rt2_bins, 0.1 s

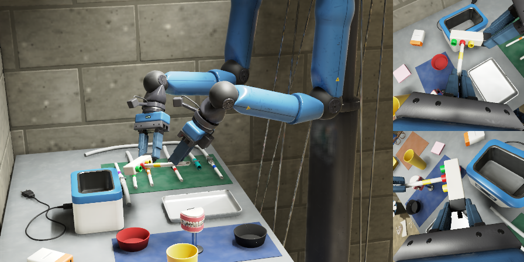R 524 -27 988, 33 48 -82, 62 -76 -20, 35. L 502 121 1023, 44 -38 -81, -79 -60 -14, 10. Base. Camera 1132 1545 1613, -41 -85 -31, -90 44 -2

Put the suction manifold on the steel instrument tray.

0 128 128 128 128 128 128 254 129 129 128 128 128 128 254 128 128 128
